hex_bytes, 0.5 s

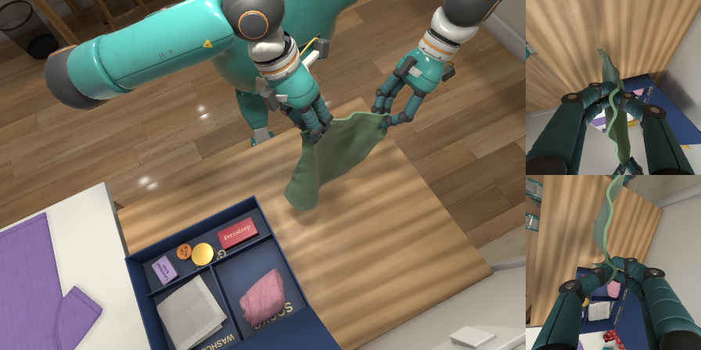R 36 488 284, 31 94 -16, 67 -34 -66, 0, tips 0 -9 147, 12 5 147, -12 7 148. L 194 584 355, -39 85 -35, 29 -25 -92, 0, tips 0 7 147, 12 -6 147, -12 -6 148. Base. Camera 852, -9 92 38, 100 9 0

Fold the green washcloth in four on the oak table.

7F573E9057B17179C6FFF80080080080080080080080080086E7EC77E7829B4809FFF800800800800800800800800800800800800
